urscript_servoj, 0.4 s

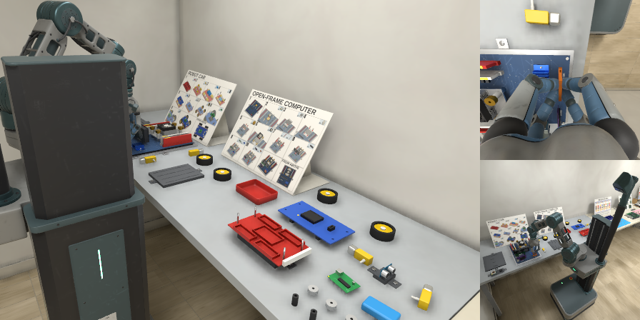R joints -20 86 29 104 0 48 -112, 376 -297 81, 0 2 -100, 69 72 1, 6, tips 0 -12 156, 13 0 157, 0 13 157, -12 0 156. Torso joints 589. Base. Camera -952 169 558, 73 -57 -39, -60 -80 5
servoj([-0.3456, 1.4968, 0.5121, 1.8118, -0.0083, 0.8401, -1.9488])
rq_move(246)
set_thumb([0.000, -0.012, 0.156])
set_index([0.013, 0.000, 0.157])
set_middle([0.000, 0.013, 0.157])
set_ring([-0.012, 0.000, 0.156])
set_torso([0.589])
set_base([0.000, 0.000, 0.0000])

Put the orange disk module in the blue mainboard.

servoj([-0.3478, 1.4986, 0.5150, 1.8148, -0.0079, 0.8320, -1.9485])
rq_move(255)
set_thumb([0.001, 0.015, 0.137])
set_index([-0.028, -0.001, 0.122])
set_middle([0.001, -0.028, 0.121])
set_ring([0.027, -0.001, 0.122])
set_base([0.000, 0.000, 0.0001])
